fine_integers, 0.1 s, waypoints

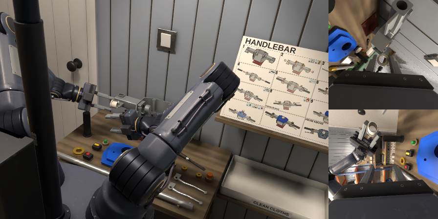R 405 87 178, 7 95 -30, 10 -30 -95, 53. L 509 160 194, 48 -83 -29, 59 6 81, 35. Base. Camera -473 -458 850, 81 31 -50, 40 -91 9
40458,8675,17786,-18760,-483,-1348,5287,50912,15955,19421,15941,9687,-259,3468,0,0,0

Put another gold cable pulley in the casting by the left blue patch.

39511,12376,15410,-18756,-5138,-2531,5963,55786,21475,18335,15536,9846,661,2469,-54,-4,-6
